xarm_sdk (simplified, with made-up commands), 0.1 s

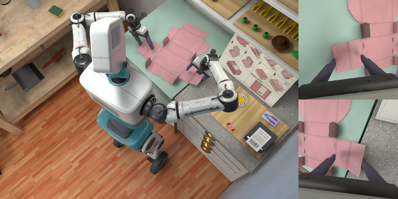R 463 -191 35, 0 32 -95, -1 -95 -32, 100. L 469 191 36, -1 -32 -95, -2 -95 32, 99. Base. Camera -258 -545 1530, 26 30 -92, 58 -81 -10
right.set_servo_cartesian([462.8, -190.7, 35.3, -161.2, 0.1, -0.8])
right.set_gripper_position(665)
left.set_servo_cartesian([469.2, 190.8, 35.7, 161.2, 0.0, -1.1])
left.set_gripper_position(659)
base.move(0.0, 0.0, 0.0)

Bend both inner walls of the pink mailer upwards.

right.set_servo_cartesian([463.0, -169.0, 26.5, -164.3, -0.3, -0.8])
left.set_servo_cartesian([468.8, 169.2, 26.9, 164.1, -0.3, -1.1])
